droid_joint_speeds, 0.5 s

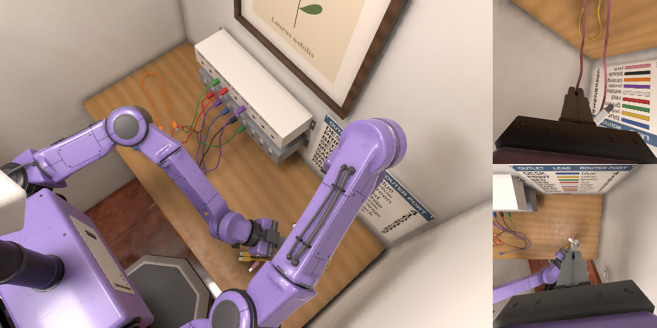R joints 131 17 63 37 2 -145 -116, 595 -234 544, 4 1 -100, 19 -98 0, 4. L joints 106 -6 61 89 -140 -37 106, 514 -243 232, 56 -66 -51, 76 65 0, 4. Torso joints 830. Base. Camera 290 -302 1220, 26 31 -91, 78 -63 1

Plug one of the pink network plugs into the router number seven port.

[0.00, 0.00, 0.00, -0.01, 0.00, 0.00, 0.00, 1.00, -0.10, 0.07, 0.00, 0.10, -0.14, -0.09, 0.08, 1.00, 0.000, 0.000, 0.000, 0.000]
